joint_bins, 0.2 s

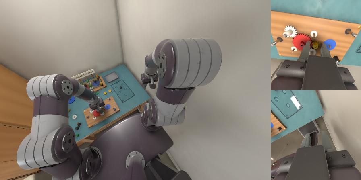R joints 29 -13 14 135 0 43 -12, 249 -297 245, 0 -1 -100, -30 -95 1, 36. L joints -22 27 32 105 0 16 18, 372 61 48, 0 0 -100, -6 -100 0, 36. Torso joints 705. Base. Camera -1 -38 766, 44 -28 -85, -54 -84 0

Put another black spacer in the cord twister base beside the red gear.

128 128 128 128 128 128 128 96 131 127 123 124 128 138 119 97 128 128 128 128
